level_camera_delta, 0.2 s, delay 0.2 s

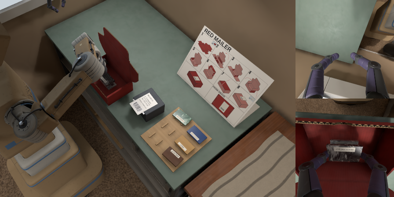R -220 1176 875, 16 98 12, -62 1 78, 78, tips 0 -48 146, 0 46 146. L -472 994 1203, 10 99 1, -56 7 -83, 30, tips 0 23 146, 0 -23 147. Base. Camera 1985, 0 84 53, 100 0 0

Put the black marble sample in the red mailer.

R501523499501500500485t500538492i500448483 L499500500500500500499t500500500i500500500 B500500500
